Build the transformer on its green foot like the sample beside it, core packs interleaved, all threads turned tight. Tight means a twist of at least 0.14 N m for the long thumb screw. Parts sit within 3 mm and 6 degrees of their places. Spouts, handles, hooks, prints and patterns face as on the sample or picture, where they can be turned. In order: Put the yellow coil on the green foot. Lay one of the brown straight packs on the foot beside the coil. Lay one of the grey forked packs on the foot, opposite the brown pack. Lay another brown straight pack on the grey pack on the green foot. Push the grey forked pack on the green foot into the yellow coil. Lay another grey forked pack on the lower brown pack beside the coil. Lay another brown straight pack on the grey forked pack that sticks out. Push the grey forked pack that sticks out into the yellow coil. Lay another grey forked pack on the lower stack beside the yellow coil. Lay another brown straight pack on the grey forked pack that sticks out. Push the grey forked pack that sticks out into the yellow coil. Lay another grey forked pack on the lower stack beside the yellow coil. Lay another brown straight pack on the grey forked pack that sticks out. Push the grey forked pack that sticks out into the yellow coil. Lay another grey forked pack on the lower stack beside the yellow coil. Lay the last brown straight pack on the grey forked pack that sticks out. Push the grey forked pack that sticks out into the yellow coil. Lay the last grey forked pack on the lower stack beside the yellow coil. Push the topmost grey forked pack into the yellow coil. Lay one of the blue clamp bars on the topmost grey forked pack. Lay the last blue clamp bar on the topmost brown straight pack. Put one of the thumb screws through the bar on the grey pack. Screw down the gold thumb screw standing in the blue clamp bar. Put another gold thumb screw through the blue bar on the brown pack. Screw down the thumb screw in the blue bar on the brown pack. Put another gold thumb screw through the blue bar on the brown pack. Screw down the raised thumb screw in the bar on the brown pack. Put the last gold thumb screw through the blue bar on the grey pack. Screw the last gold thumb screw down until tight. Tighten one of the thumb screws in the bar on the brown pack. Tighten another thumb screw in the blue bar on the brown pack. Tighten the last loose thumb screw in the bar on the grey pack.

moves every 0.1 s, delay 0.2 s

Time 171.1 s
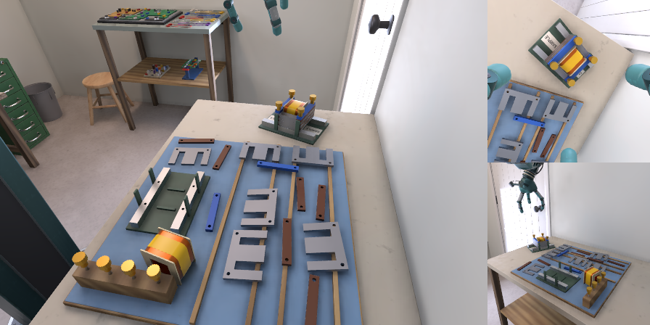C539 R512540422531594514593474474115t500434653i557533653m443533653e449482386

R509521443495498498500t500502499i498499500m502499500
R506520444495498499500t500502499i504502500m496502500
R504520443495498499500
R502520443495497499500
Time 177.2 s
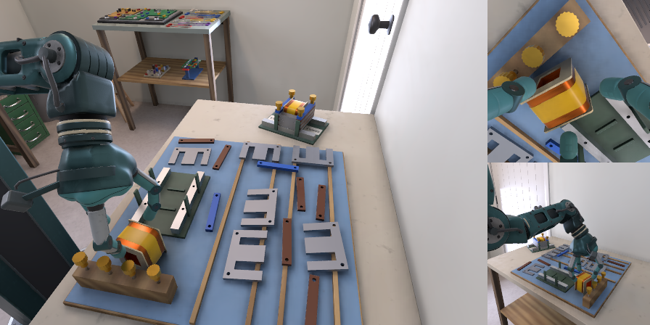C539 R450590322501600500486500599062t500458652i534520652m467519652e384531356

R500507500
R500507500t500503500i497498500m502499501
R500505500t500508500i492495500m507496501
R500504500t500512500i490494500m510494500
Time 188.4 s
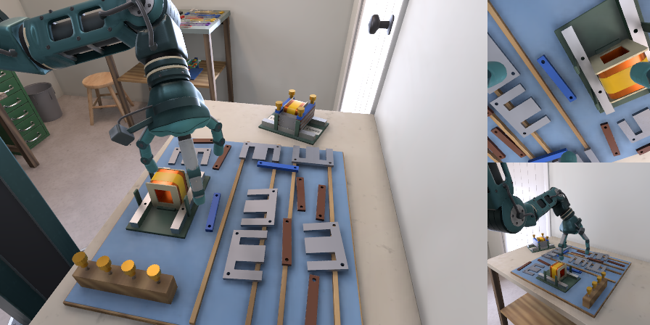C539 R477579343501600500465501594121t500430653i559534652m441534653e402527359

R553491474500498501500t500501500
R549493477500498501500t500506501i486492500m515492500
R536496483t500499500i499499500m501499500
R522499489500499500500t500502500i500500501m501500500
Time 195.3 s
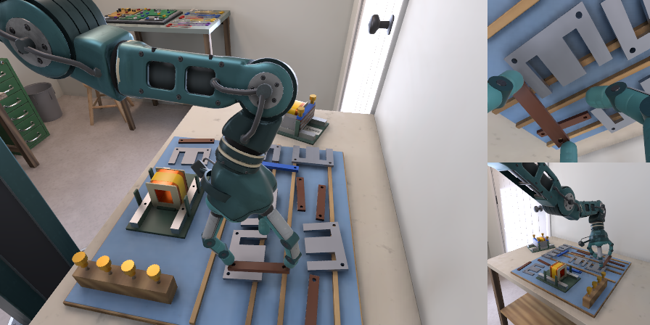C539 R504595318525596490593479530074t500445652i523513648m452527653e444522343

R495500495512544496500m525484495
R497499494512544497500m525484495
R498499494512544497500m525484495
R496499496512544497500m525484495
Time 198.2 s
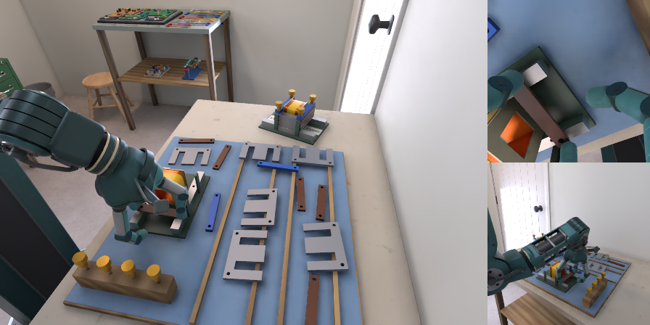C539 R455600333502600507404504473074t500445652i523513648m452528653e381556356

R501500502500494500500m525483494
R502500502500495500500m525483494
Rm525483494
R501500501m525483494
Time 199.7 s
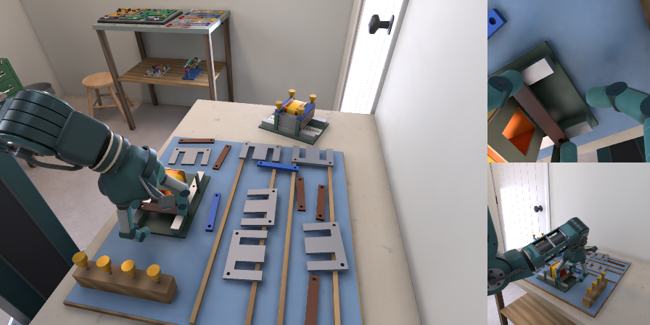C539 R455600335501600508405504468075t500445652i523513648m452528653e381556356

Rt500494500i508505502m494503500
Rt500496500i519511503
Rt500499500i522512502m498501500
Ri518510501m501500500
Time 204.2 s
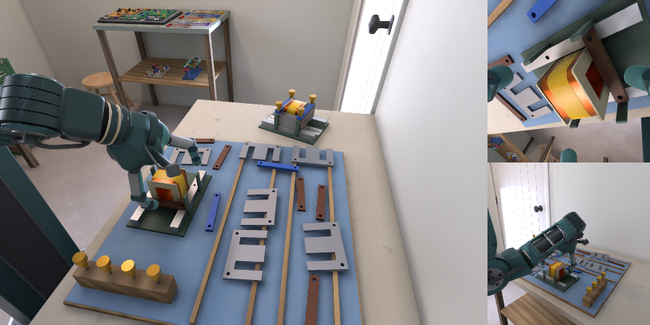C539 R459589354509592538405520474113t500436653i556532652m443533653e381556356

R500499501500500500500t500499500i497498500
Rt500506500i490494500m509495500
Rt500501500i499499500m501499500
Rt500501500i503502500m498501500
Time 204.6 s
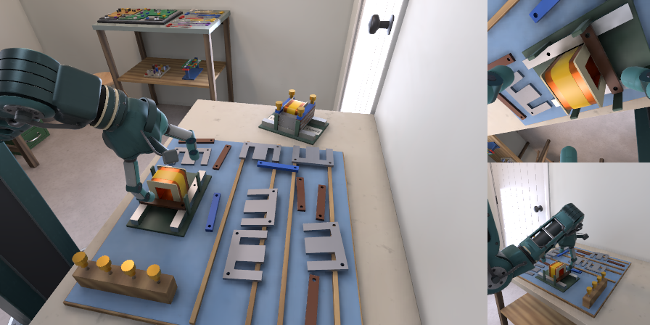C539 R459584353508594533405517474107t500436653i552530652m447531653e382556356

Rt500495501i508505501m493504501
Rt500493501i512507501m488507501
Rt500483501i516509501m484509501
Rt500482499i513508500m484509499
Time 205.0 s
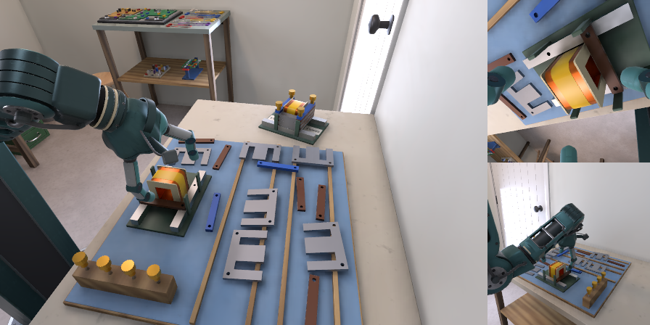C539 R459584353508594534405517474107t500437653i553531653m447531653e382556356

Rt500488500i511507499
Rt500494499m495503499
Rt500496499
hold
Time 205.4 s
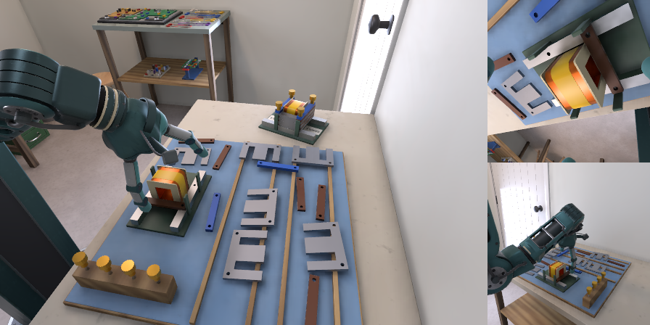C539 R459584353508594534405517474148t500418653i571541653m428541653e382556356

R500499500499499500500t500505500i498499500m502499500
R499494501495492501500t500514500i493496500m507496500
R498490503489484501500i490494500m510494500
R496494507482474501500t500509499i491495499m509495499
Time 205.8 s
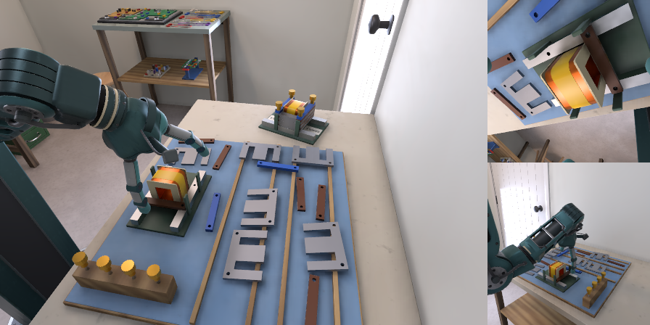C539 R459584353508594533405517473148t500416652i573542653m427542653e382556356

R494503509478467500500t500505500i491495500m509495500
R494512507481471499500t500505500i491495500m510495500
R496517505487480498500t500505500i490494500m510494500
R498513502494490498500t500505500i490494500m510494500
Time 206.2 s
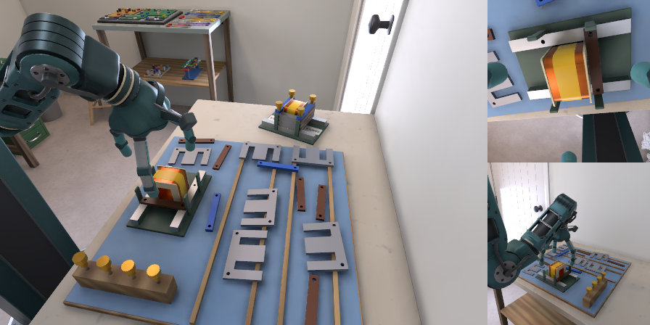C539 R457583355499600508423504436121t500431653i560534653m440535653e387556355

R499506500t500506500i490494500m510494500
Rt500507500i490494500m510494500
R500500500t500508500i491495500m509495500
Rt500508500i496498500m504498500
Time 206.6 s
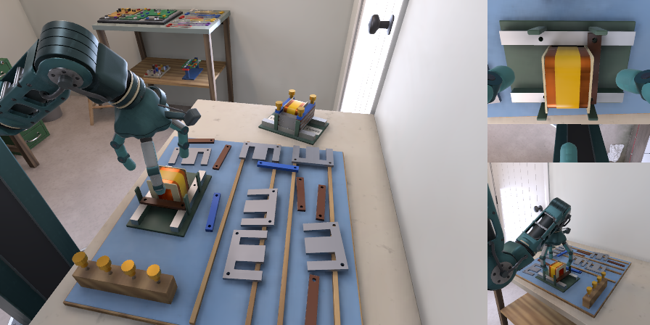C539 R456588355500600499432500426098t500438653i548528653m452528653e385556356

Rt500509500i497498500m503498500
Rt500508500
Rt500500499i496497500m504497500
Rt500505499i490494498m510494498
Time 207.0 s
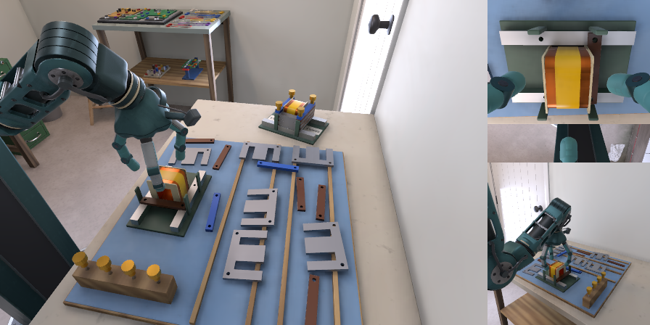C539 R456588356500600500432500427081t500449653i542524653m459524653e385556356

Rt500503500i499500500m500500499
Rm498501500
Rm495503501
hold
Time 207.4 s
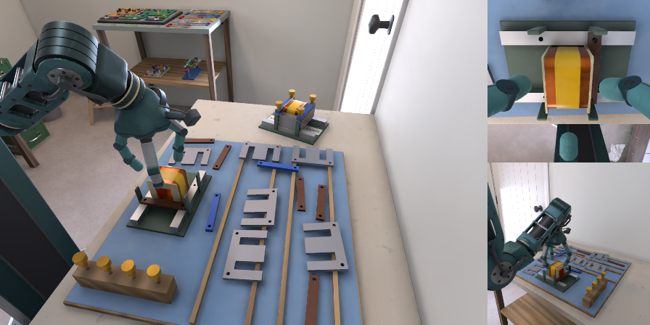C539 R456588355500600500432500427070t500453652i536521652m464521652e385556356

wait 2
R500505500i499500500m501500500
R500509501t500505500i494496499m506496499
R500510501t500502500i498499500m502499500
R500508500t500504499i496497499m504497499
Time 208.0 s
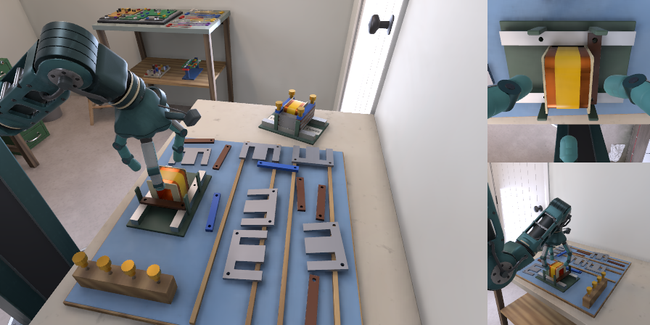C539 R456588355500600500432500427075t500454652i539523653m460523653e385556356

R500507500t500509499i489494498m511494498
R500505500t500505500i496498500m504498500
R500503500t500508501i494496501m506496501
Rt500509501i502501501m502499501
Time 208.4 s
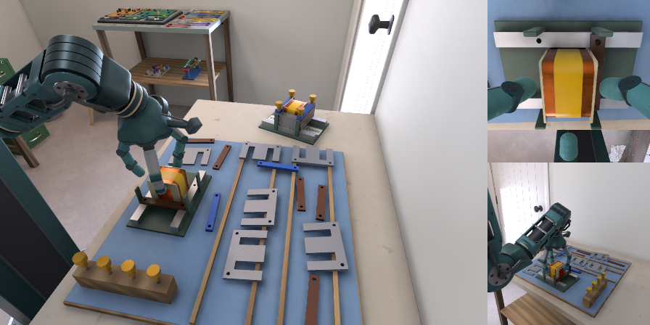C539 R456592356500600500432500427062t500459652i533519652m466520652e383556357

Rt500504500m503498500
Rt500499500m504498500
Rt500498499m504498500
Rt500503499i498499500m501500500
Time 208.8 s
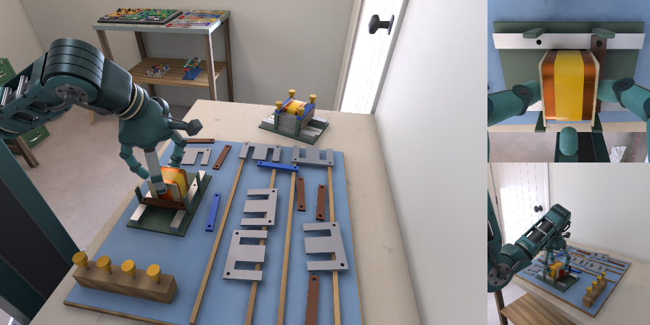C539 R456592356500600500432500427052t500466653i532518653m471517652e383556357

Rt500510497i490494497m507496497
Rt500516495i482490494m514492494
Rt500519494i480488492m518490492
R500498500m513493494
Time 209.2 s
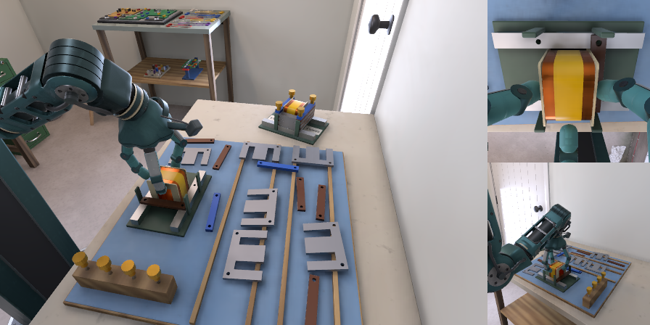C539 R456593356500600500432500427049t500466652i530518652m475515652e383556357

Rm511494495
R500499500
hold
hold
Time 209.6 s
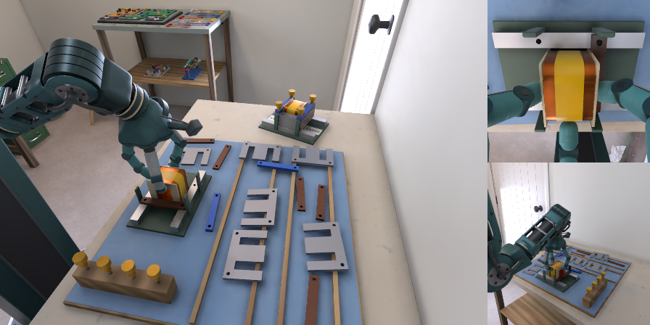C539 R456593356500600500432500427042t500467652i529517652m481511649e383556357

hold
R500500500
hold
hold
hold
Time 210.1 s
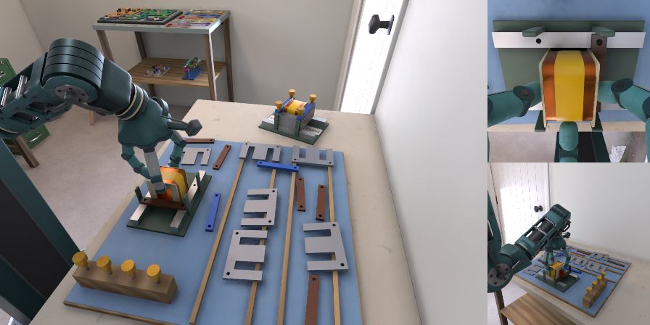C539 R456593356500600500432500427043t500467652i529517652m480511650e383556357

Rt500509498i490494497m506497498
Rt500499500i499500500m501500500
Ri501500500m499500500
Rt500499500i501501500m499501500
Rt500499500i501501500m498501500
Rt500498500i502501500m498501500
Rt500491500i508505500m488507501
Rt500487500i513507500m483510502
Rt500490500i509505500m484509502
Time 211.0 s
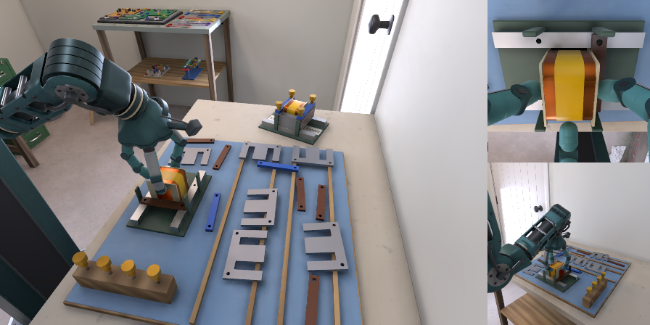C539 R456593356500600500432500427048t500464653i532518652m478513650e383556357

Ri503502500m490506501
Rt500499500
hold
hold
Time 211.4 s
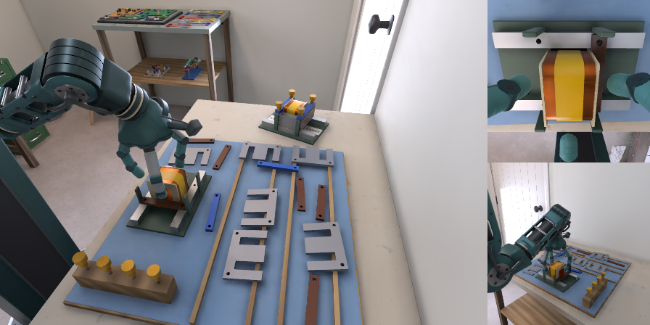C539 R456593356500600500432500427076t500453653i542524652m463522652e383556357

Rm499501500
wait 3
R500499500
R500498500t500495500i505503500m495503500
R500496500t500489500i510505500m490506500
R500493500t500484500i514508500m486508500
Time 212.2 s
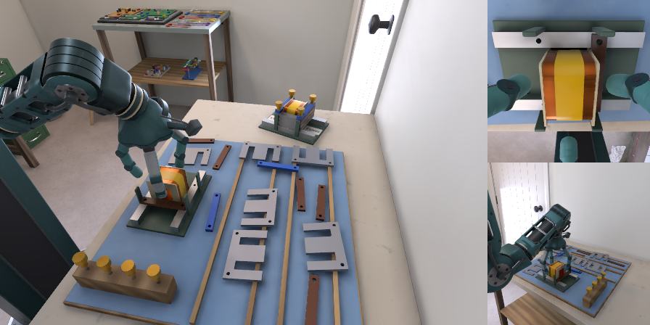C539 R456593356500600500432500427078t500453653i541524652m459524652e383556357

R500490500t500482500i515509500m484509500
R500489500t500482500i516509500m484509500
R500489500t500482500i516509500m484509500
R501492500t500485500i514508500m486508500
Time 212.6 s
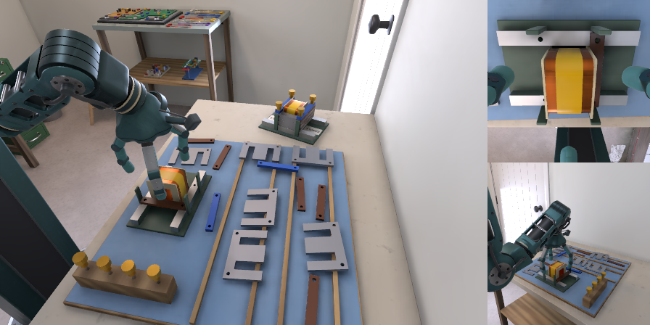C539 R456589356500600500432500427114t500434653i556533653m443533653e384556357

R500496500
R500499500
hold
hold
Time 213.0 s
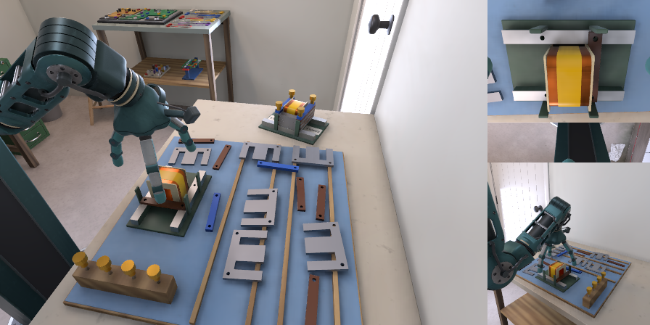C539 R456587356500600500432500427148t500416653i573542653m427542653e385556356

hold
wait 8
R511496495501504500500t500506500i495497500m505497500
R524492491502508498500t500511500i490494500m510494500
R540490484503512496500t500511499
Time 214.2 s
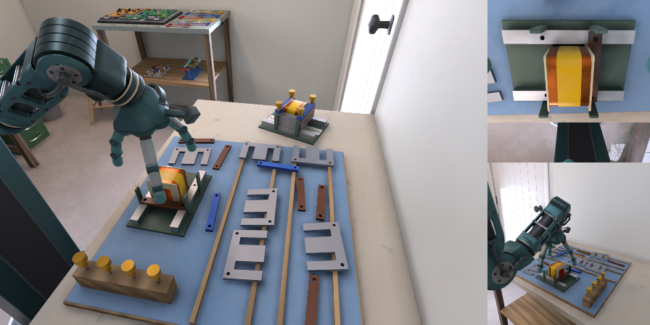C539 R456587356500600500432500427148t500416653i573542653m427542653e385556356

R551492480504516495500t500509499i492495499m509495499
R559493477504518494500t500506499i491495499m509495499
R560495477503519494500t500505500i491495500m509495500
R560496477503519493500t500505500i496498500m505497500
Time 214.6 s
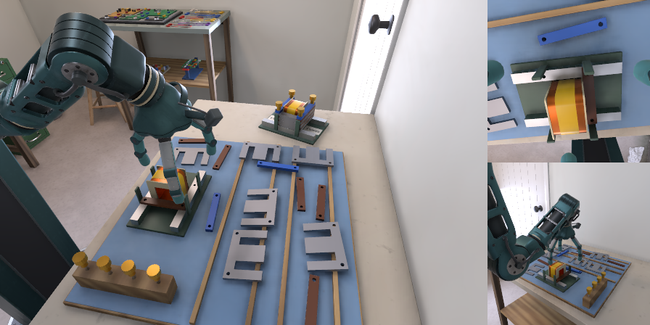C539 R471583350505600504421506439127t500428652i562536653m438536653e396554353

R560496478502519493500t500506500i497498500m503498500
R560497478502519492500t500505501i488493500m512493500
R560498478501518492500t500498500i499499500m501500500
R560498478501519492500t500501500
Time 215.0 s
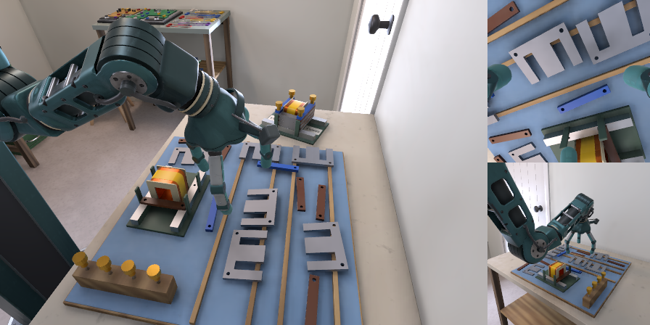C539 R496581340514599506409515462111t500435652i555532653m446531652e411548348

R560498478500519492500
R558499479500518492500
R555500481499517493500
R541500486499513494500
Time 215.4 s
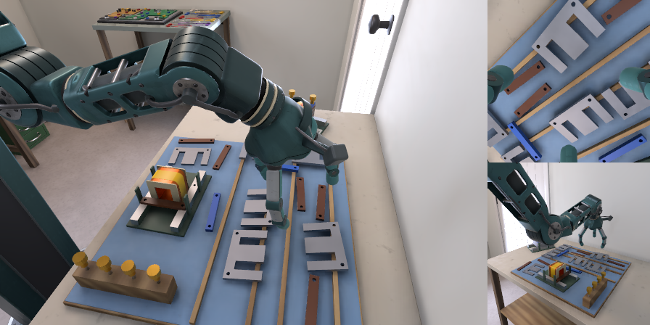C539 R521581331525597503404525488106t500437652i553530653m447530652e426539345

R526501491499508496500
R511501496499504497500
R504500499
hold
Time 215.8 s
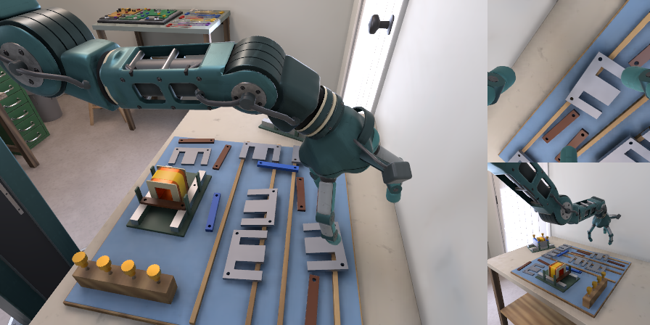C539 R538581324531595497405532506107t500438652i553531653m447531652e439527343

hold
hold
R500505500e500505500
R500513500e500513500
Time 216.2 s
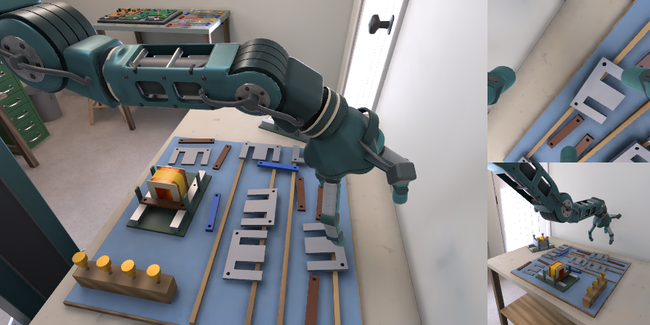C539 R539581324533594496406533506107t500438652i553531653m447531652e440527343

R499521500e500520500
R500526500e501521500
R500526500e501520500
R500522500e501520500
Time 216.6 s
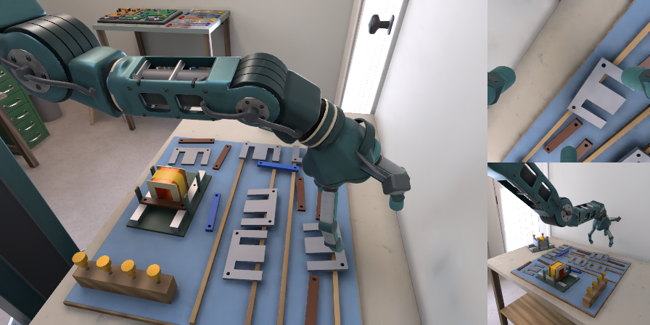C539 R539584324533594496406533506107t500438652i553531653m447531652e440531343

R500520500e500520500
R500517500e500521500
R500510500e500519500
hold
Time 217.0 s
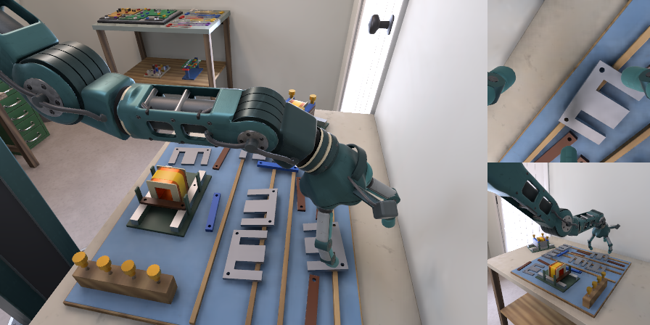C539 R539596324533594496406533506107t500438652i553531653m447531652e440540343

hold
hold
hold
R500501500
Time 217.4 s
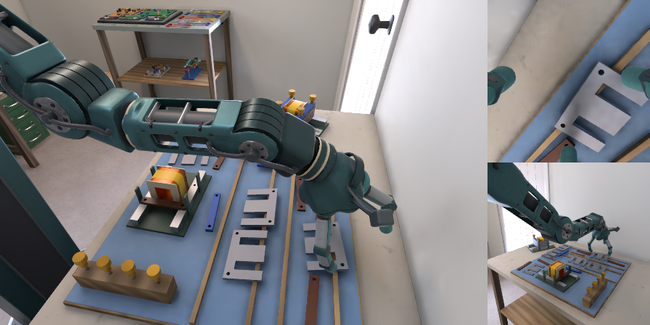C539 R539598324533594496406533506107t500438652i553531653m447531652e440545343

R501504500
R502506499
R502507499
R501506499
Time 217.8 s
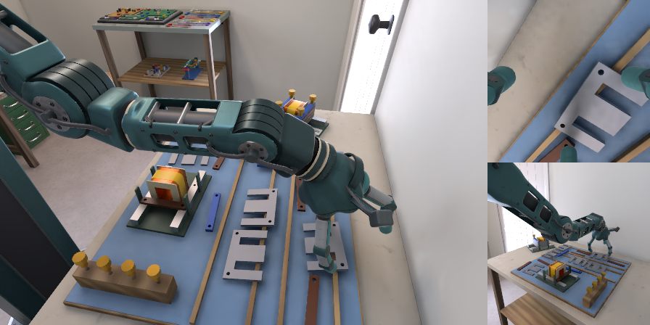C539 R539598324533594496406533506107t500438652i553531653m447531652e440544343

R501504500
R501503500t500504500i498499500m503498500
R501502500t500509500i493496500m507496500
R501502500t500512500i490494500m511494500
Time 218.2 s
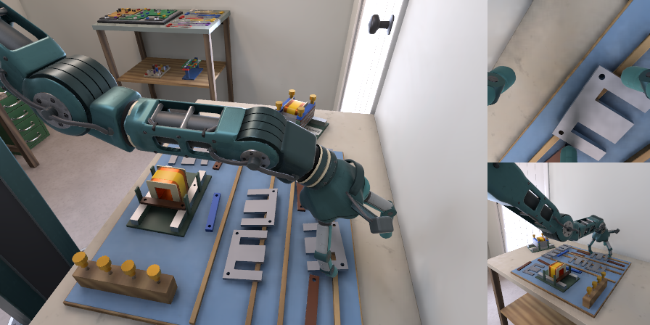C539 R540601324533594496406533506107t500438652i553531653m447531652e441543343

R501501500500500501500i490494500m511494500
R500502500t500506500i490494500m501500500
Rt500503500i499500500
Rt500504500
